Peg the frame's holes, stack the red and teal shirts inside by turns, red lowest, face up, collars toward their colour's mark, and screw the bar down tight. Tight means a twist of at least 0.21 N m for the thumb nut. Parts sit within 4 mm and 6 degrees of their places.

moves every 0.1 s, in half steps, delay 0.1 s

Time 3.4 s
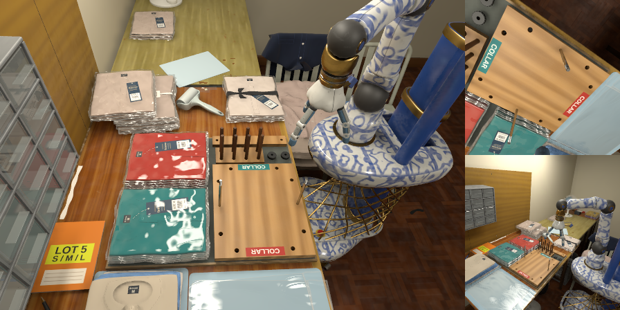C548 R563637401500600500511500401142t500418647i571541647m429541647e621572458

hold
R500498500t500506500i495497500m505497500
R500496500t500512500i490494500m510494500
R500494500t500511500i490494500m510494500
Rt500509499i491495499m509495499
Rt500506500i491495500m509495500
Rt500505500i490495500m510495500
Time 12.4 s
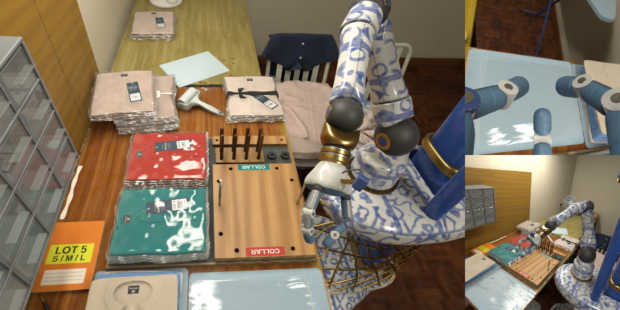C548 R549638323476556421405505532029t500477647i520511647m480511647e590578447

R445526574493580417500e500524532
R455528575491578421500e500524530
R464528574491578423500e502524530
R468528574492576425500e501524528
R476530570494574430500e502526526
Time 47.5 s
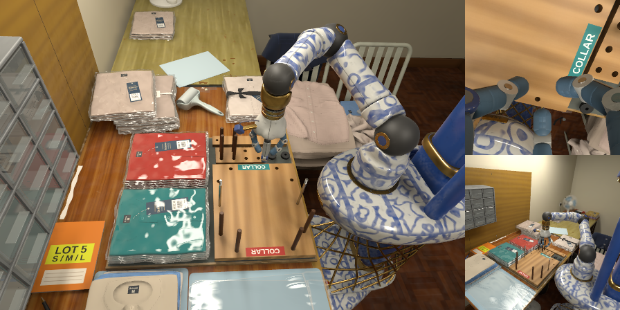C548 R532666407501600499520501598030t500477646i520511646m480511647e581611470

R423500602e506522513
R426508597e499520508
R443532573
R465550545
R485538520
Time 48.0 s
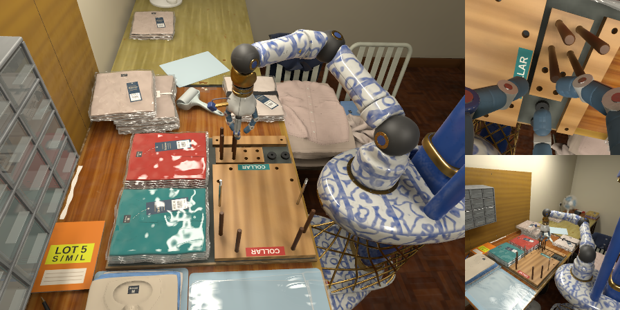C548 R516669429501600499520501598030t500477646i520511646m480511647e582618474

R496514507
hold
hold
R500512500t500502500i498499500m502499500
R498522499t500505500i496498500m504498500
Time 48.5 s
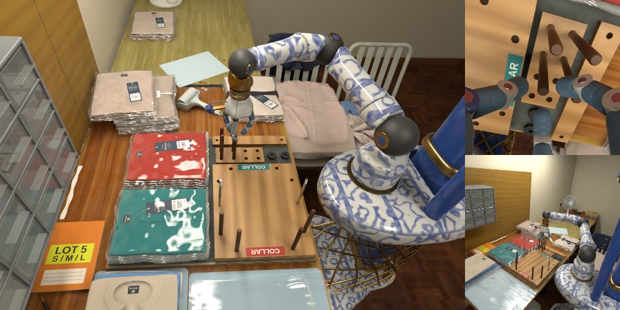C548 R514674432500600500520500598030t500477646i520511646m480511647e582620474

R498526499m504498500
R500524500t500505500i496498500m504497500
R500516500t500505500i496498500m504497500
Rt500505500i496498500m505497500
Rt500505500i496497500m505498500
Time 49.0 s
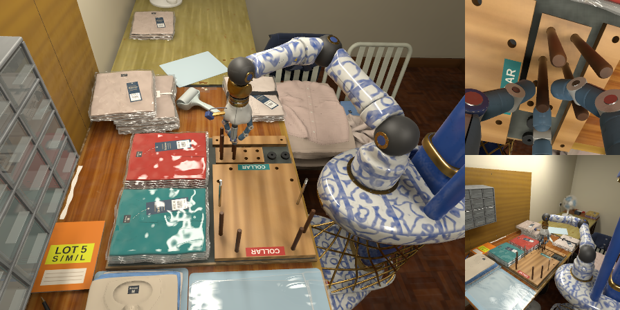C548 R514679432500600500520500598018t500484646i515509646m485508647e582623475

Rt500505500i496497500m505498500
Rt500505500i496497500m505497500
Rt500501499i498499499m502499499
Rt500505497i492496495m508495495
R500496500t500510494i487492491m514492491
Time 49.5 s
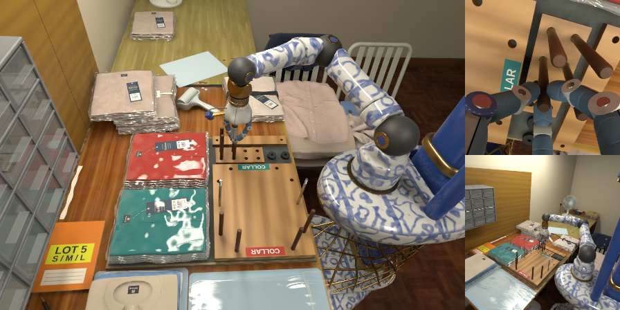C548 R513679432500600500520500598009t500488647i512507647m489506647e582623475

R500474500t500513493i484491490m516491489e501494498
R504452499e503482497
R524448491e515476501
R548458483
R574478470
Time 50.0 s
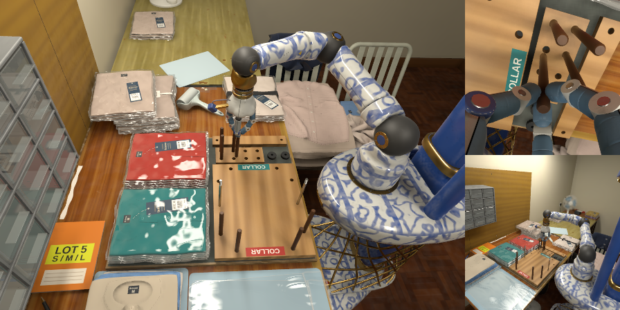C548 R516671431500600500520500598006t500490646i510506646m491505646e584619475

R593494462
R602500461e549494519
R603502459e547496518
R603502459e544492513
R600504460e541492510
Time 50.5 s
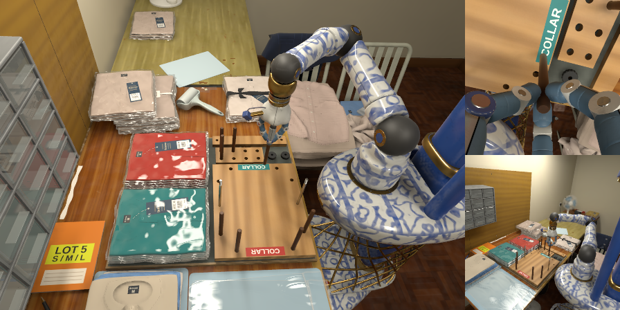C548 R542669420499600500520500598006t500490646i510506646m491505646e596615479

R586512466e531498509
R566522474e521504507
R537516485499500497500
R515506494
hold
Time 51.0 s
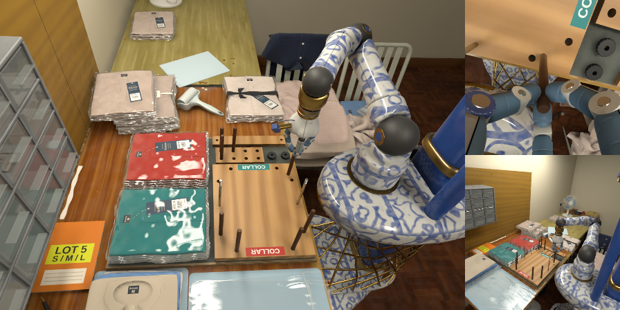C548 R560672413499600500520500598006t500490646i510506646m491505646e604614481

hold
R507502486
R516506472
R513510479
R504512493
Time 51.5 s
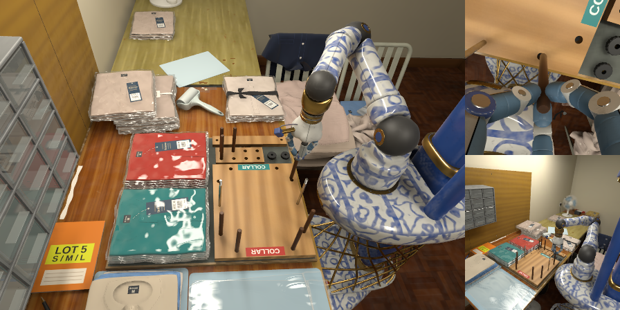C548 R562673410500600500520500598006t500490646i510506646m491505646e602613480

R500514500
R500518500
R500520500
R500520500
hold
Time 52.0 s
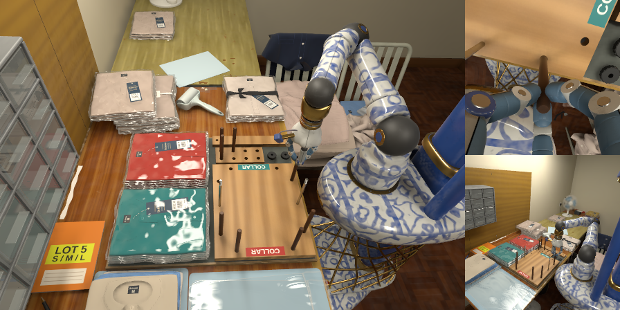C548 R562678409500600500520500598006t500490646i510506646m491505646e601614480

hold
R500502500
hold
Rt500509495i489493493m511493493
Rt500503499i496498498m504498498
Rt500499500i501500500m499500500
Rt500499500i501501500m499501500
Rt500498500i501501500m499501500
R500500500t500498500i502501500m498501500
Rt500494500i505503500m495503500
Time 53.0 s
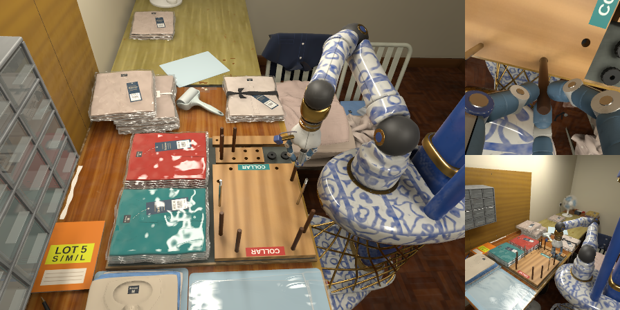C548 R562679409500600500520500598010t500488646i512507646m489507646e601615480

Rt500491500i508504500m492504500
Rt500492500i506503500m493504500
hold
hold
hold
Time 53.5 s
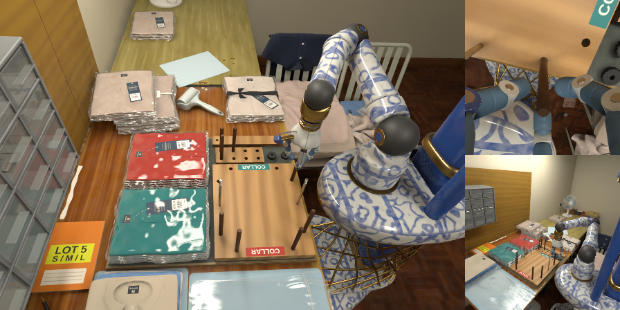C548 R562679409500600500520500598028t500478646i519511646m481511646e601615480

R500492500
R499460502e505492498
R492432506e508484496
R457440526
R420464549
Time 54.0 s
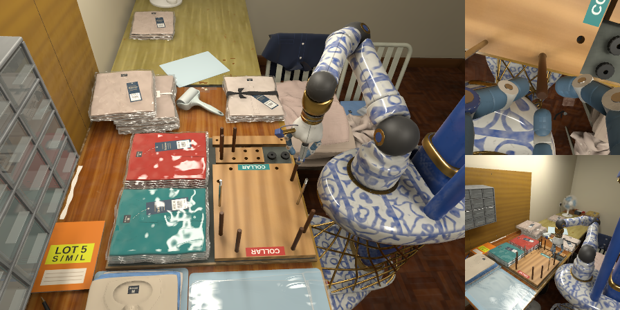C548 R562673409500600500520500598029t500478646i520511646m480511646e602613480

R400484563
R394494567e471520498
R392500569e463522496
R392502569e459514490
R392502569e454512486
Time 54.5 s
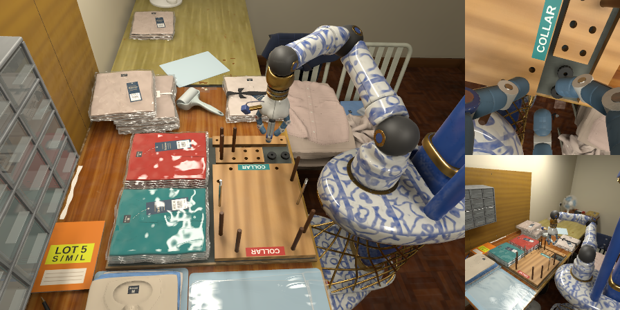C548 R536666426501600499520501598029t500478646i520511646m480511646e596616479

R398506564e453514484
R424530548
R452550530
R478538514
R492514504
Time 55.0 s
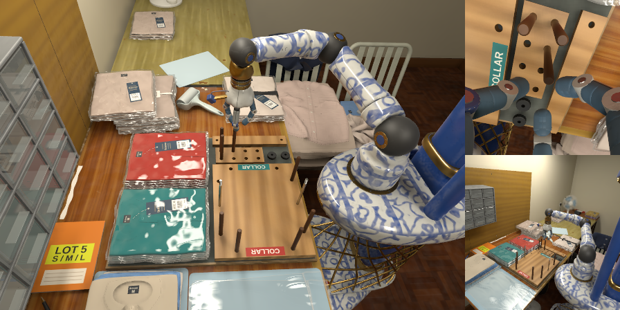C548 R515670440501600499520500598029t500478646i520511646m480511646e585621476

R500502500
hold
R500502500t500502500i498499500m502499500
R500510500t500504500i496498500m504498500
R500522500
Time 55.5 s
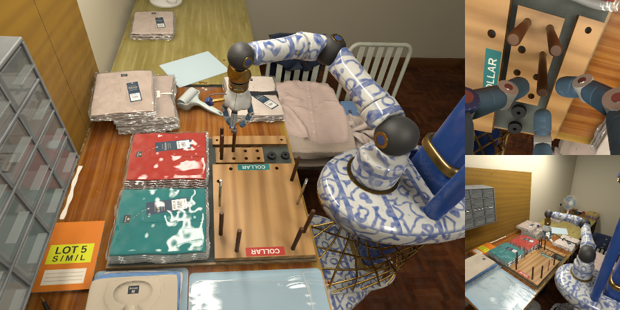C548 R513674441500600500520500598028t500478646i519511646m480511646e585622477

R500528500t500504500i496498500m504498500
R500526500t500504500i496498500m504498500
R500514500t500504500m504498500
Rt500504500i496498500m504497500
R500500500t500504500i496498500m504497500
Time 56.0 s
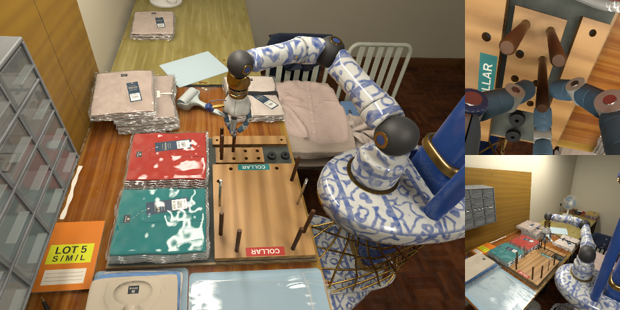C548 R513679441500600500520500598017t500484646i514508646m486509646e585624477

Rt500504500i496498500m504497500
Rt500504500i496498500m504498500
Rt500502499i497498498m504498498
Rt500506496i491494494m510494494
R500496500t500511493i485491489m515491489
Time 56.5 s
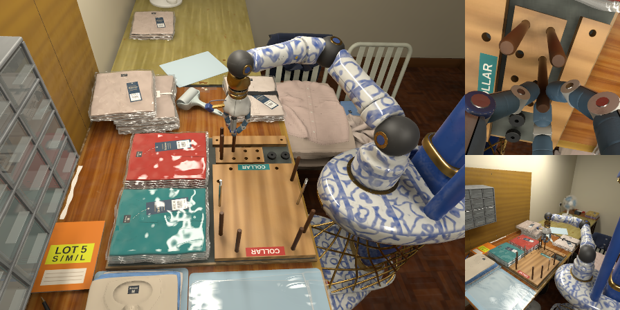C548 R513679441500600500520500598008t500488647i511506647m490506647e585624477

R500470500t500512493i484491490m515491489e501492498
R505446498i485492491m515492490e503480497
R532448481t500511494e516474501
R561464464e533478509
R585482451m514492491e544484515
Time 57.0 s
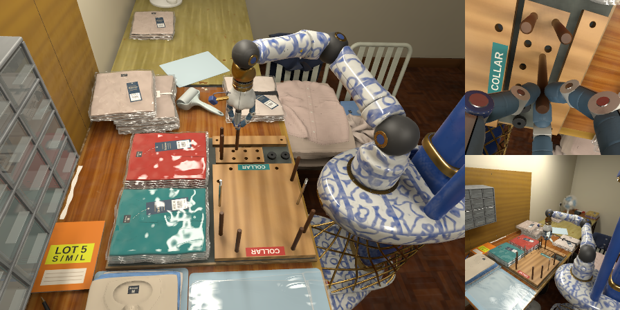C548 R517670438499600500520500598006t500489645i510505646m491505646e587621477

R598496443e547488516
R604502438e544488513
R604504438e539488509
R591512445e529494508
R572522457e519502506
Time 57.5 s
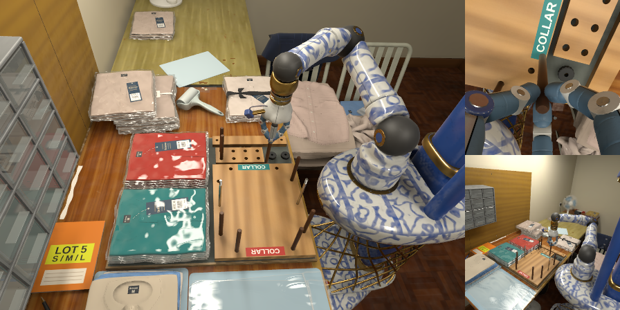C548 R544670422499600501520499598006t500489645i510505646m491505646e599616480

R540516476
R515506493
hold
R500500500
R499500502
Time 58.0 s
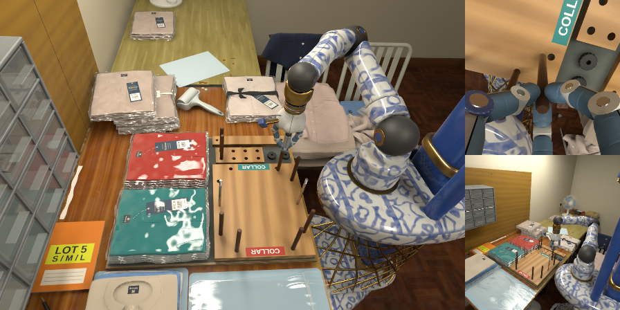C548 R551672418500600500520500598006t500489645i510505646m491505646e602617481

R497502514
R496504524
R498508518
R500512506
R500516500
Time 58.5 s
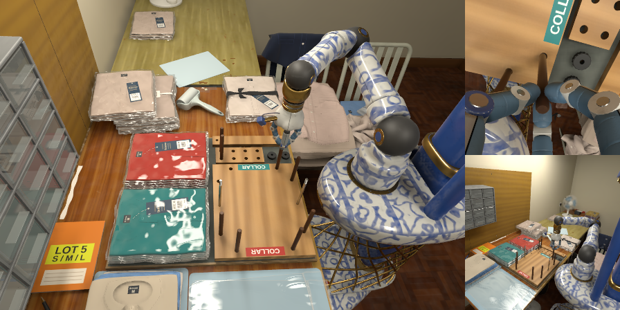C548 R550673421500600500520500598006t500489645i510505646m491505646e604618482

R500518500
R500520500
R500520500
hold
R500502500
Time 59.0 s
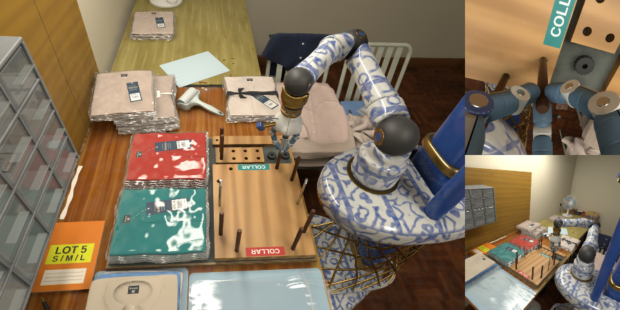C548 R550679421500600500520500598006t500489645i510505646m491505646e604620483

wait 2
Rt500506497i492496496m507496496
Rt500501500i499500500m501500500
Rt500499500i501500500m499500500
Rt500498500i501501500m499501500
Rt500498499i502501499m499501499
Rt500497500i502501500m498501500
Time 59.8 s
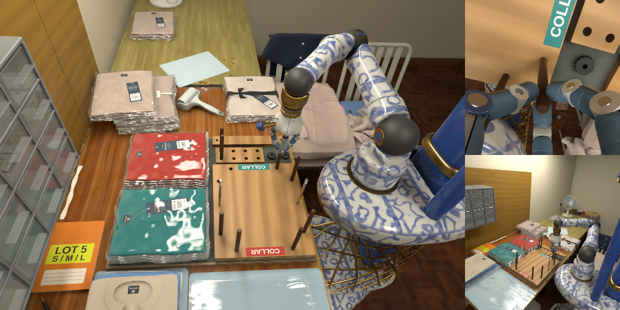C548 R551679421500600500520500598010t500487646i511507646m489506646e604620483

Rt500492500i508504500m492505500
Rt500492501i507504501
hold
hold
R500480500t500499500e500498500
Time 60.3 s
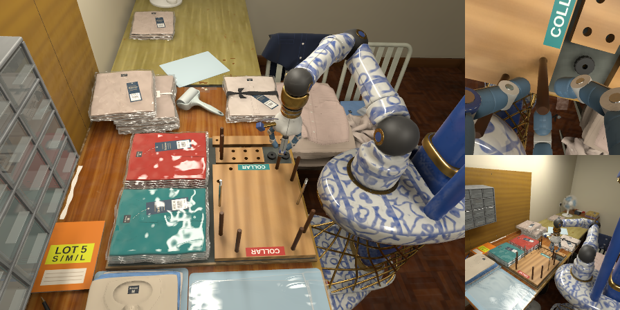C548 R551679421500600500520500598027t500478646i519511646m481511646e604620483

R500448500t500499500i501501500e501484496
R480436504
R446450511
R414470515
R399488518e438500479
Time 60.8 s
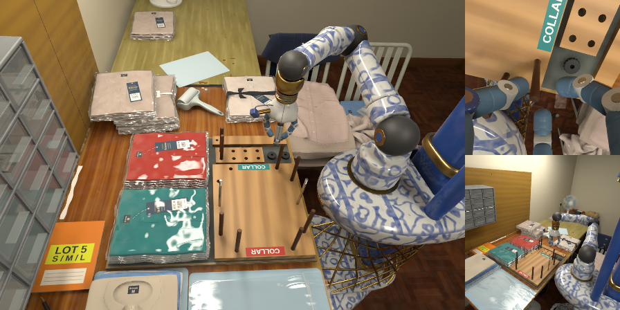C548 R543667423500600500520500598029t500477646i520511646m481511646e601616481

R392496520e432510477
R389500521
R391502522
R392504520
R410520516
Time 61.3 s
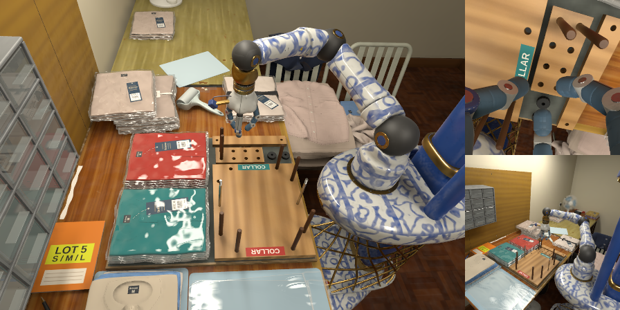C548 R516666429501600500520500598029t500477646i520511646m481511646e582616473

R444544510e465528486
R472544507e484530499
R489524502
R498506499
hold
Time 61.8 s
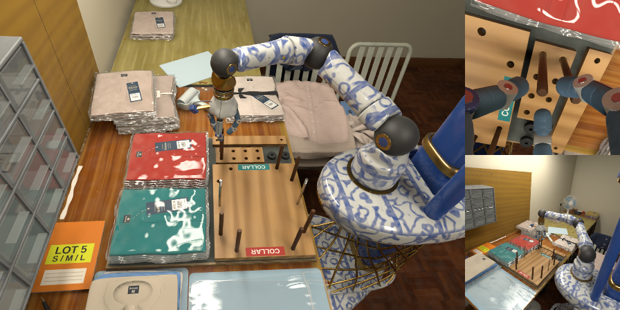C548 R502673431500600500520500598029t500477646i520511646m481511646e573621469

hold
R500512500t500504500i496498500m503498500
R502524501
R502528501t500504500i496498500
R500524500t500504500i496497500m503498500
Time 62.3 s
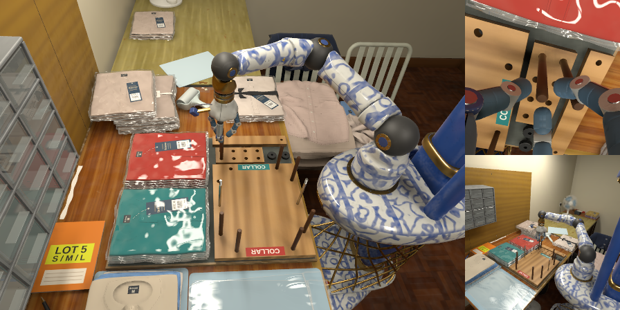C548 R503677432500600500520500598023t500481646i517510647m483510646e574622470

R500516500t500504500i496497500m503498500
Rt500504500i496497500m503498500
Rt500504500i495498500m503498500
Rt500504500i495498500m503498500
Rt500504500i495497500m503498500
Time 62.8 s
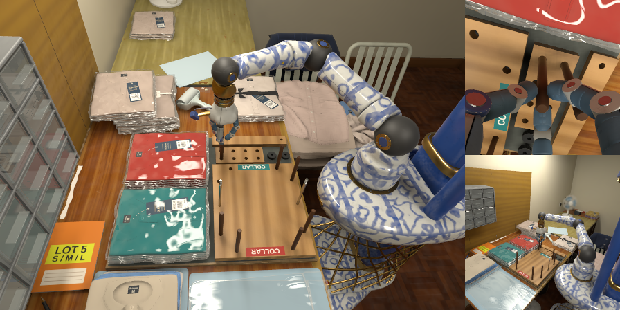C548 R503680432500600500520500598012t500486646i511507647m487508646e574624470

Rt500504500i495497499m504498500
Rt500502498i496497497m503498498
R500496500t500507496i490494493m510495494
R500476500t500512493i485491489m515492490
R501456496i484491490m515492491
R500450483
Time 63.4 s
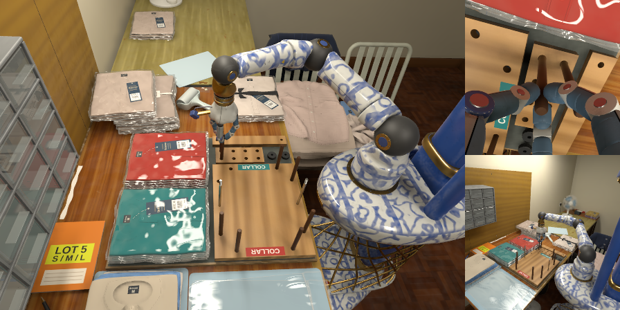C548 R503679432500600500520500598007t500488646i509505646m489506646e574623470

R497456465e485482482
R497474435e473490474
R498494415e465494467
R496512420
R495522439
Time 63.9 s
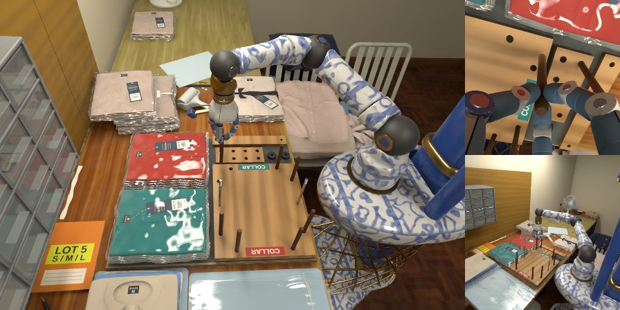C548 R502669419500600500520500598006t500489646i508505646m489506646e568618464

R498516468
hold
hold
R500500500
R499500496
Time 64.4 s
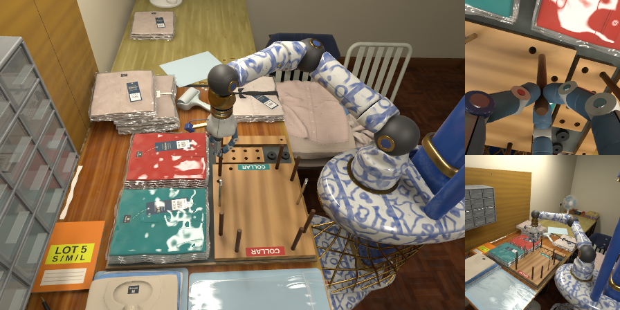C548 R501672410500600500520500598006t500489646i508505646m489506646e564619460

R498502482
R495506471
R497510478
R499512491
R500516500
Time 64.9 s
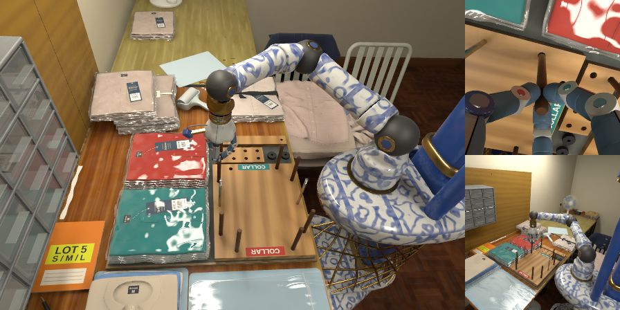C548 R500673406500600500520500598006t500489646i508505646m489506646e562619458

R500518500
R500520500
R500518500
R500512500
hold
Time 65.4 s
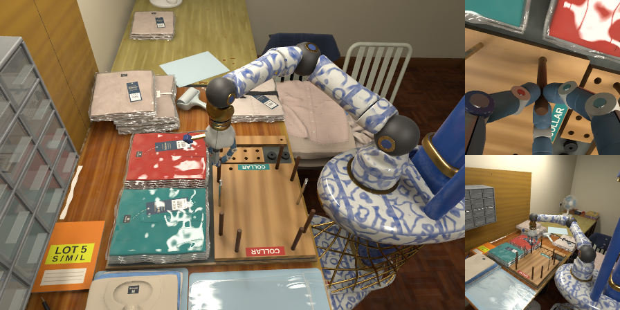C548 R500678406500600500520500598006t500489646i508505646m489506646e562621458

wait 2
Rt500506497i492496496m507495496
Rt500499500i499500500m501500500
Ri501500500m499501500
Rt500499500i501501500m499501500
Rt500498500i502501500m498501500
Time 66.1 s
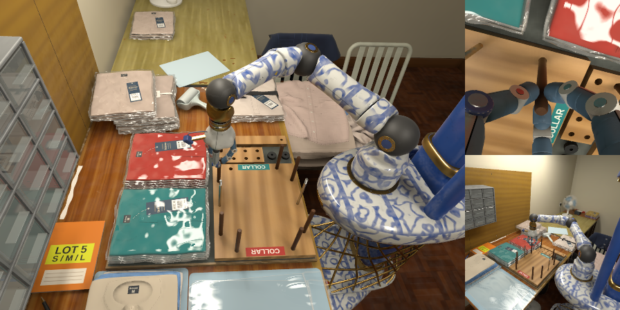C548 R500679406500600500520500598009t500487646i510506647m487507646e562621459

Rt500497500i502501500m498501500
Rt500491500i510505500m492504500
Ri509505500m493504500
Rm496503500
hold
R499480502m500500501e502498501
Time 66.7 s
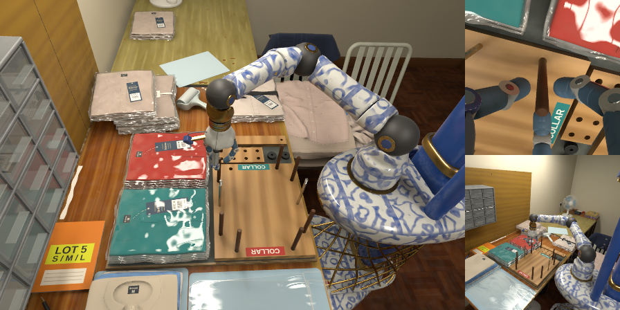C548 R500679406500600500520500598028t500478646i519510647m480511646e562621459

R499450502e505484498
R502438520e512474502
R502448549500500500500e524478517
R502466579e536490531
R505486597e541502540
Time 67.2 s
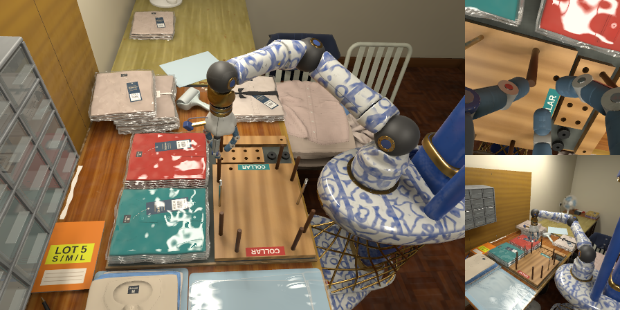C548 R500668411499600500520500598029t500478646i520511647m480511647e565617460

R504498605e545510543
R502504604
R502520585
R503542554
R500544523
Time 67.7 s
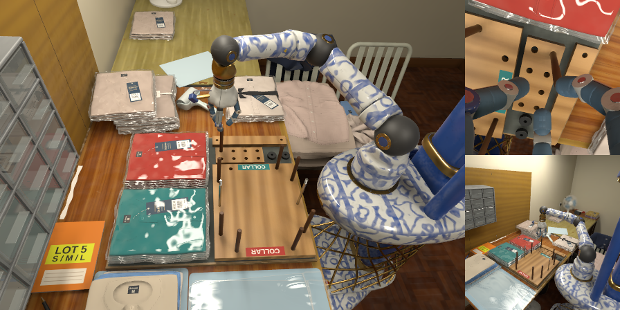C548 R502667436499600500520501598029t500478646i520511647m480511647e575619470

R500522506
hold
hold
hold
R500510500t500504501i495498500m505497500
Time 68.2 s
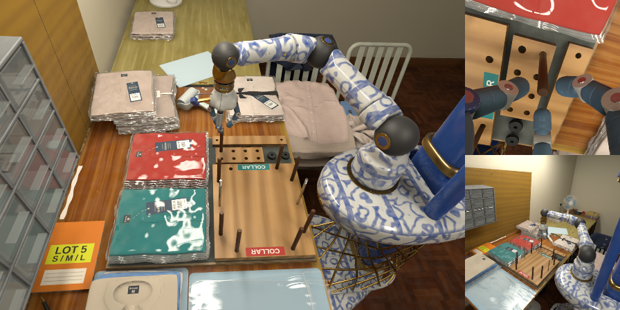C548 R502674441499600500520500598029t500478646i520511647m480511647e577622472

R500522500
R497526501t500505500i495497500m505497500
R497524501t500506500i495497500m505497500
R500516500t500506500i495497500m505497500
R500506500t500505500i495497500m505497500
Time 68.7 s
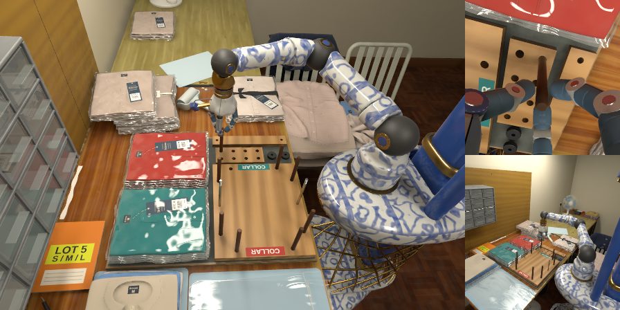C548 R502679441500600500520500598017t500483647i514508647m486508647e576624472

Rt500506500i495497500m506497500
Rt500504500i497498500m504498500
Rt500505497i493496496m507496496
Rt500509494i487492491m513492491
Rt500513492i482490488m518490487
R500494500i484491489m517491489
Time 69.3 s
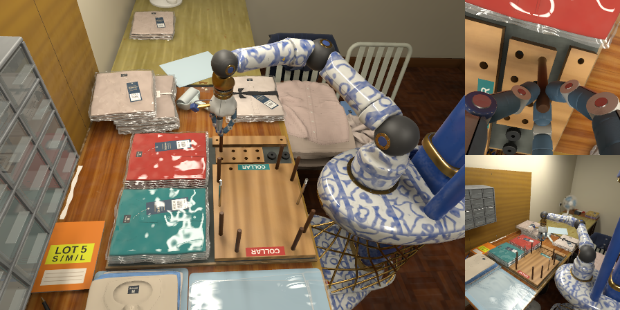C548 R502680441500600500520500598007t500488647i510506647m490505647e576624472

R500472500m516491489e499494497
R501450496
R510450476
R519460450
R529478421
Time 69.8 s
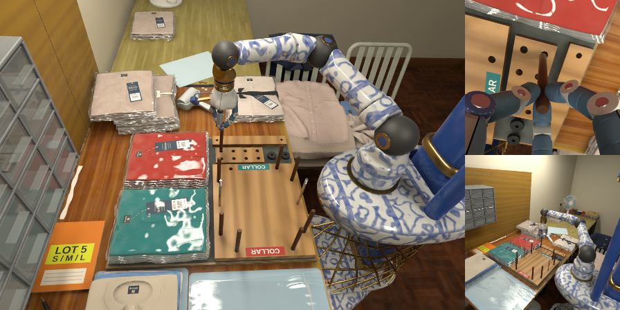C548 R503671439499600500520500598006t500489646i510506646m491505647e576621471

R534496406e486492487
R532512414e483502488
R525522433e484506490
R516516461
R505506487
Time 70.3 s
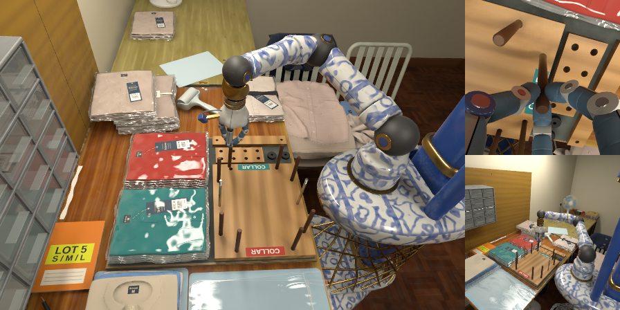C548 R510671417499600501520499598006t500489646i510506646m491505647e573618468

hold
R500500500498500499500
R501500503
R501504515
R499506527
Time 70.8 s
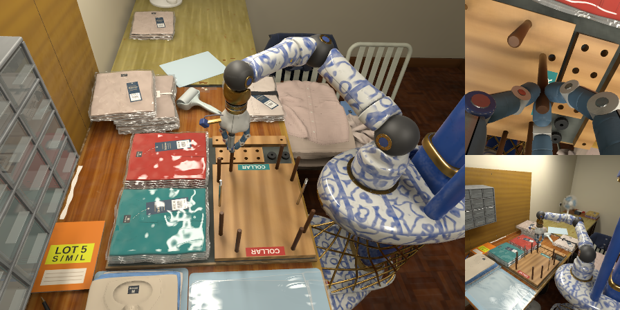C548 R511672415499600500520500598006t500489646i510506646m491505647e573619468

R499510521
R500512506
R500516500
R500518500
R500520500
